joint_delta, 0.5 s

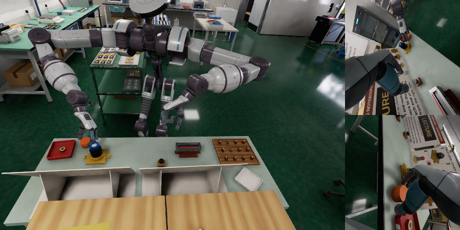R joints 120 59 -124 119 35 -26 15, 663 -196 33, 43 -15 -89, 34 94 0, 76, tips 21 10 153, 30 106 154, 6 106 154. L joints 86 83 -64 133 78 -46 -28, 582 285 211, 41 13 -90, -32 95 -1, 23, tips 22 -28 154, 22 -88 155, 9 -54 92. Torso joints 451. Camera 1249 416 826, -77 -15 -62, -24 97 7

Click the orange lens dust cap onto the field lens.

R487499507495487502505489t500506500i500494500m500495500 L500500500500500501500501t501499500i500500500m500500500
